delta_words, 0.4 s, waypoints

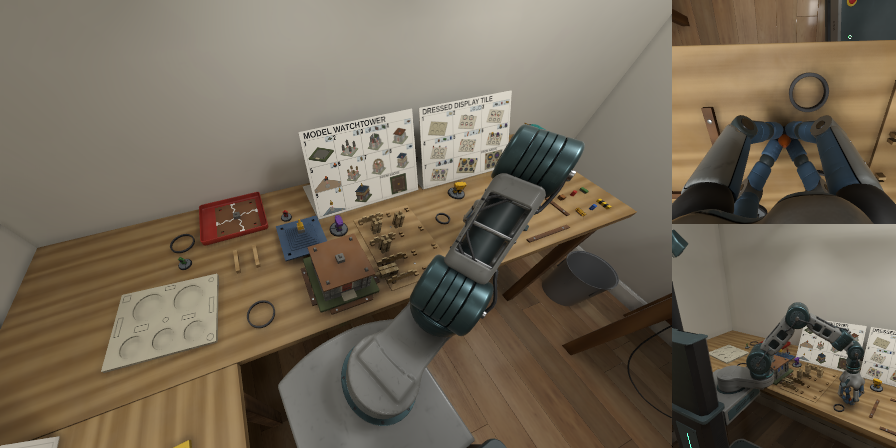R 475 678 539, 1 100 0, -90 0 44, 13, tips 0 -15 157, 16 0 157, 0 17 157, -16 0 157. Base. Camera 705, 0 76 65, 100 0 0

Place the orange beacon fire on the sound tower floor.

R left 62 up 33 near 19 ccw 7 close 13t500508496i486500493m500486493r511500494 B500500500
